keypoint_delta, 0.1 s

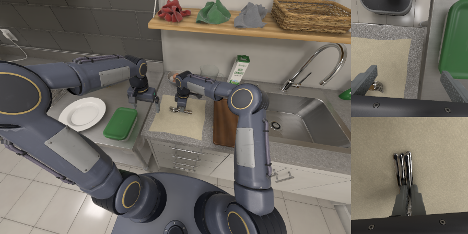R 42 609 503, 0 100 0, -19 0 -98, 6. L -143 480 406, 0 100 0, -98 0 21, 110. Base. Head 11 54. Camera 636, 0 81 59, 100 0 0

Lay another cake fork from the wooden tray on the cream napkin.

R501500500502500515496500486 L500500500 B500500500
